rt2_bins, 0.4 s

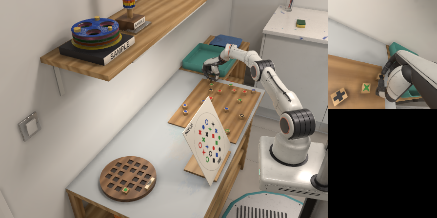R 497 -752 789, 0 0 -100, 78 -63 0, 9, tips 24 43 154, 25 85 157, 9 62 100, -14 57 89, -30 56 80. Base. Camera 368 1173 1971, 18 -78 -60, -98 -22 -2

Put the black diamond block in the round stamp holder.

0 128 128 147 128 128 128 255 128 128 128 128 128 128 128 128 127 128 128 127 128 128 128 128 128 128
